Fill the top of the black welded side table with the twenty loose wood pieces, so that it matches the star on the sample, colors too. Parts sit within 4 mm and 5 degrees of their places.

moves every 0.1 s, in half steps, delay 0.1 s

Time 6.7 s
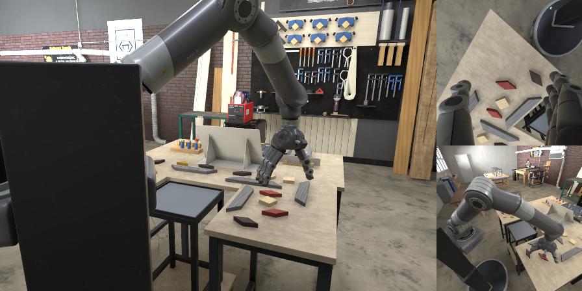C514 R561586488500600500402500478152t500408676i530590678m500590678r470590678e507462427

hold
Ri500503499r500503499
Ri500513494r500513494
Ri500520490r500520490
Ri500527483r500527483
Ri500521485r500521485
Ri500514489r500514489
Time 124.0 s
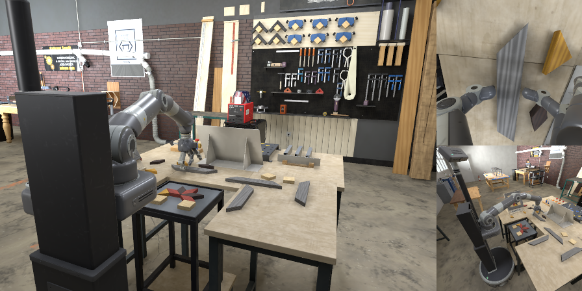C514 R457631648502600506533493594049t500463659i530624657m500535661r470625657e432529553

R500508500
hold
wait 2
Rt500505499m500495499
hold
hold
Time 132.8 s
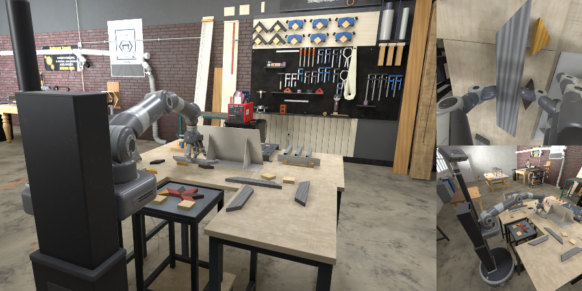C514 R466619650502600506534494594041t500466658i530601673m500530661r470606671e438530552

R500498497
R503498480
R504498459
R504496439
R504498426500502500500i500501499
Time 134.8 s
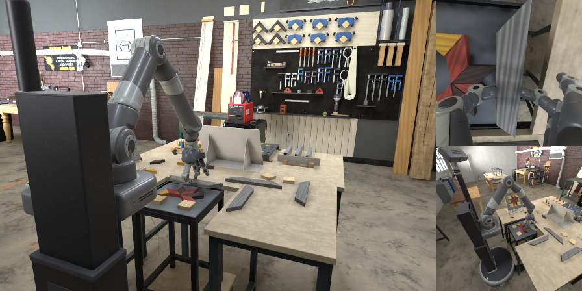C514 R471626579502600505538495592041t500466658i530601673m500530661r470606671e437480522

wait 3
R500498500
hold
hold
R500502500
R502504499
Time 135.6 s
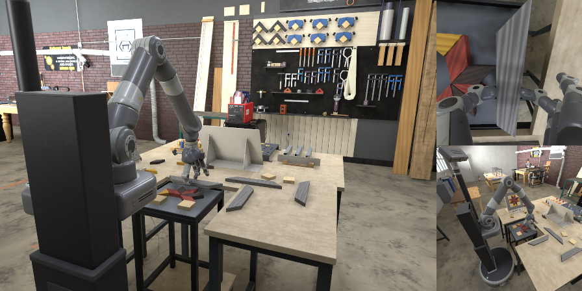C514 R471626580502600505538495592041t500466658i530601673m500530661r470606671e437480522

R502506499
R500506500
R500506500
R500504500
R500502500
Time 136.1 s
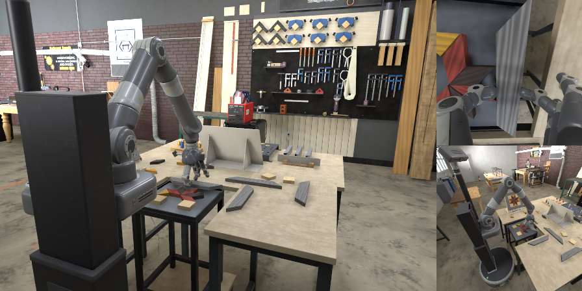C514 R471628579502600505538495592041t500466658i530601673m500530661r470606671e438481523

R499502498
hold
R499502498
R500504500
R502508499
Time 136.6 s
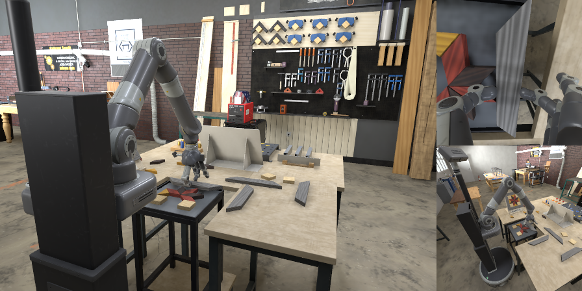C514 R471629579502600505538495592041t500466658i530601673m500530661r470606671e438482524

R500512500
R500514500
R500508500
R500502500
hold
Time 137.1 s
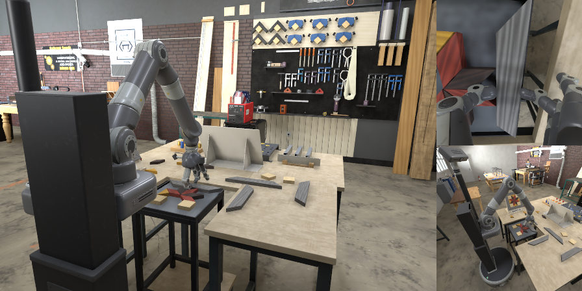C514 R471632579502600505538495592041t500466658i530601673m500530661r470606671e439483525

hold
R500500500t500502500m500497499r500503498
Rt500501500m500499500r500501500
Rt500498500m500502500
Rt500497500m500503500
Rt500496500m500504500r500499501
Rt500498500i500511493r500509494
